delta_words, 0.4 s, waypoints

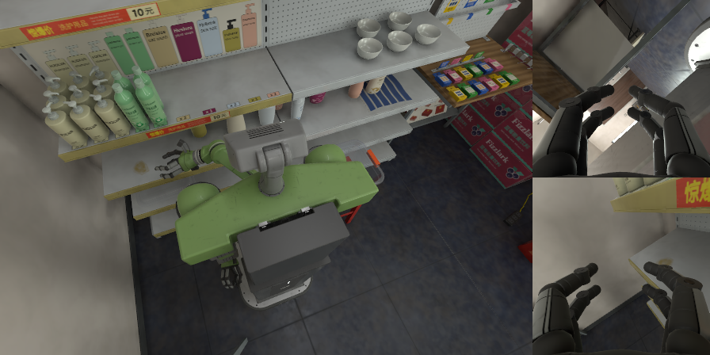R -425 893 534, -95 30 -8, 5 38 92, 64, tips 19 -40 146, 18 40 146, -18 40 146, -18 -40 146. L -174 1411 121, 20 19 -96, 65 71 27, 20, tips 18 18 146, 18 -18 147, -18 -18 147, -18 18 147. Base. Camera 1863, 0 88 47, 100 0 0

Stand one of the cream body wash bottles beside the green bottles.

R right 55 down 113 away 78 tipnear 3 cw 22 tipright 17 open 1t500500500i500500500m500500500r500500500 L right 0 tipaway 0 close 1t500500500i500501500m500500500r500500500 B500500500
